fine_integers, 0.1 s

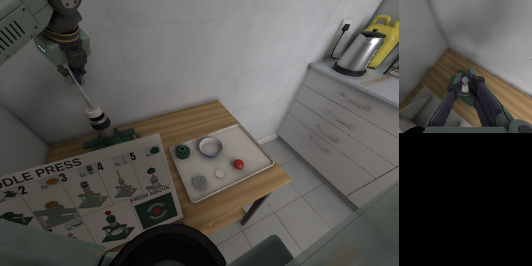R 757 97 362, 49 30 -82, 52 -86 -1, 10. Base. Head -26 47. Camera 228 -36 575, 61 -31 -73, -45 -90 0
75675,9716,36232,-27423,-7591,-8679,1040,0,0,0,-4617,8156

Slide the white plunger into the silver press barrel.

75740,9860,35477,-27505,-7667,-8711,0,4,0,0,-4588,8146
